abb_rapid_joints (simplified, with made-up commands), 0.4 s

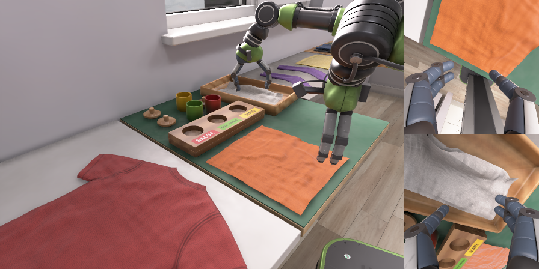R joints -1 15 80 10 -65 160, 594 -204 855, -14 -5 -99, -94 -32 15, 85, tips 0 -51 145, 12 51 147, -12 51 147. L joints 1 -25 123 38 -92 100, 315 160 883, 1 2 -100, 13 -99 -2, 64, tips 0 41 146, 12 -40 147, -12 -40 147. Torso joints 708. Base. Camera 322 671 1173, 42 -76 -50, -88 -47 -3
T_ROB_R: MoveAbsJ [-0.8,15.1,79.5,10.0,-64.8,160.2], v10, fine, tool0;
T_ROB_R: g_MoveTo 84.8;
T_ROB_R: Set_thumb [0.0,-51.3,145.5];
T_ROB_R: Set_index [11.5,50.6,147.1];
T_ROB_R: Set_middle [-11.5,50.6,147.1];
T_ROB_L: MoveAbsJ [1.1,-24.5,123.5,38.4,-92.5,100.3], v10, fine, tool0;
T_ROB_L: g_MoveTo 64.3;
T_ROB_L: Set_thumb [0.0,41.4,145.5];
T_ROB_L: Set_index [11.5,-40.1,146.8];
T_ROB_L: Set_middle [-11.5,-40.0,146.7];
Set_torso [707.6];
Set_base [0.0,0.0,0.0];

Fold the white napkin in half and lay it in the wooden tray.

T_ROB_R: MoveAbsJ [-0.8,14.9,79.6,9.8,-64.6,160.9], v10, fine, tool0;
T_ROB_R: g_MoveTo 85.3;
T_ROB_R: Set_thumb [0.0,-51.6,145.4];
T_ROB_R: Set_index [11.5,50.9,147.1];
T_ROB_R: Set_middle [-11.5,50.9,147.0];
T_ROB_L: MoveAbsJ [2.0,-24.5,123.5,38.0,-93.5,100.0], v20, fine, tool0;
T_ROB_L: g_MoveTo 64.6;
T_ROB_L: Set_thumb [0.0,41.7,145.5];
T_ROB_L: Set_index [11.5,-40.0,146.9];
T_ROB_L: Set_middle [-11.5,-40.3,146.7];
Set_base [0.1,-0.1,0.0];
